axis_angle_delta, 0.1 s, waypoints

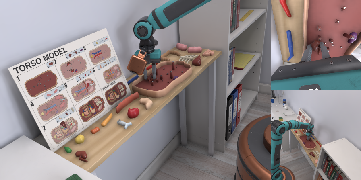R 696 -4 785, 1 0 -100, -100 -5 -1, 29. Camera 411 1032 1292, 29 -83 -47, -96 -26 -13

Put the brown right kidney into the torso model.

position: 0.0 0.1 -0.5; gripper: 2.7
